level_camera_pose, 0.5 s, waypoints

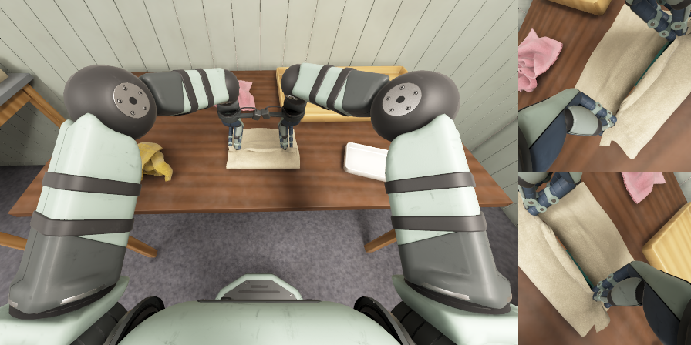R 85 476 437, 4 87 -49, -7 49 87, 0, tips 12 36 105, 19 43 106, 4 43 106, -10 38 103. L -73 479 437, -5 87 -50, -9 -50 -86, 0, tips 11 -39 104, 18 -39 105, 4 -42 106, -11 -38 102. Base. Head 0 55. Camera 524, 0 82 57, 100 0 0
R521619359504587451493549587000t500500500i500500500m500500500r500500500 L482620359495587450491450414000t500500500i500500500m500500500r500500500 B500500500 E500500

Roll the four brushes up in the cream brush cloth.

R521620361504587452493549587000t505530484i496482491m501489494 L482620361t505475486i497516492m500510494
